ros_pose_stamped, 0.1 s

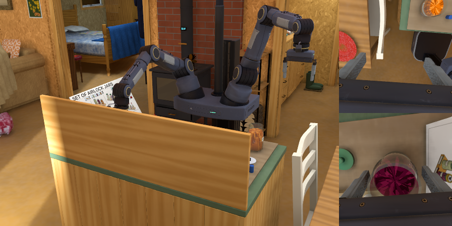R 693 -194 81, 17 1 -99, 0 -100 -1, 98. L 268 526 355, 0 0 -100, 0 -100 0, 110. Base. Camera 1903 857 783, -79 -50 -35, -52 85 -3
right_pose: {position: {x: 0.6930, y: -0.1945, z: 0.0809}, orientation: {x: -0.996, y: -0.001, z: -0.086, w: 0.004}}
right_gripper: {position: 0.0980}
left_pose: {position: {x: 0.2685, y: 0.5261, z: 0.3549}, orientation: {x: 1.000, y: 0.000, z: -0.001, w: 0.001}}
left_gripper: {position: 0.1100}
base: {forward: 0.0000, left: 0.0000, turn_left: 0.000}

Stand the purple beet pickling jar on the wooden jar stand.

right_pose: {position: {x: 0.6931, y: -0.1943, z: 0.0810}, orientation: {x: -0.996, y: -0.002, z: -0.086, w: 0.002}}
right_gripper: {position: 0.0601}
left_pose: {position: {x: 0.2686, y: 0.5262, z: 0.3548}, orientation: {x: 1.000, y: 0.000, z: -0.001, w: 0.001}}
base: {forward: 0.0003, left: 0.0001, turn_left: 0.000}
